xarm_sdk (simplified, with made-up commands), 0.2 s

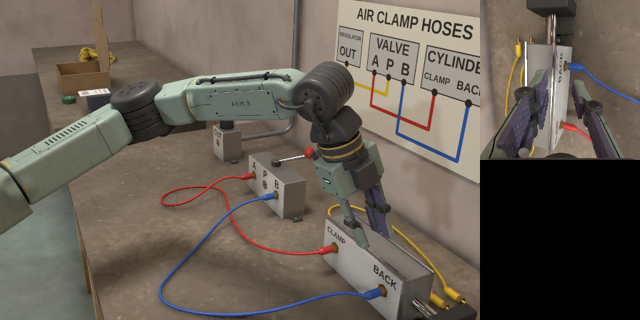R 827 -240 170, 34 -15 -93, -94 -5 -33, 29. Base. Camera 367 -740 579, 38 83 -40, 91 -42 0
arm.set_servo_cartesian([827.1, -239.8, 170.4, -160.2, -9.4, -90.2])
arm.set_gripper_position(204)
base.move(0.0, 0.0, 0.0)

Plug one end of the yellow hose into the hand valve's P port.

arm.set_servo_cartesian([829.0, -239.9, 168.4, -160.3, -9.4, -90.2])
base.move(29.4, -2.4, 0.0)
